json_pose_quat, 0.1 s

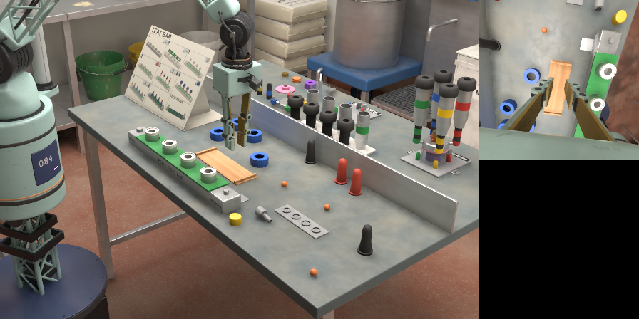R 747 148 119, -2 0 -100, -49 -87 1, 32. Base. Camera 1433 -1360 939, -36 80 -47, 91 41 0
{"arm": {"position": [0.747, 0.148, 0.119], "rotation": [0.002, 0.967, -0.253, -0.011], "gripper": 0.032}, "base": [0.000, 0.000, 0.000]}

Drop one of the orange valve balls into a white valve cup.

{"arm": {"position": [0.813, 0.141, 0.110], "rotation": [0.000, 0.965, -0.263, 0.004]}}
